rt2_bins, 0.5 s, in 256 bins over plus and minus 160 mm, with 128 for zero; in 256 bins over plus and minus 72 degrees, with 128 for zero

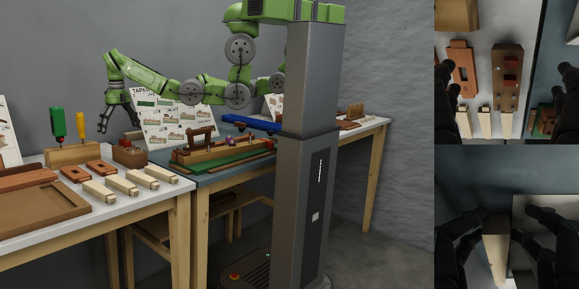R 625 -9 28, 0 34 -94, -100 0 0, 47, tips 18 -31 147, 18 31 147, -18 10 147, -18 -40 149. L 409 528 138, 0 0 -100, 0 -100 0, 126, tips 18 74 147, 18 -74 147, -18 -74 147, -18 74 147. Base. Camera -790 1138 436, 70 -66 -27, -69 -73 1

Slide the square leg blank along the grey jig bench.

0 128 113 129 125 128 127 161 128 128 128 128 128 128 128 128 128 128 129 128 128 128 128 128 128 128 0 128 128 128 128 128 128 128 128 128 128 128 128 128 128 128
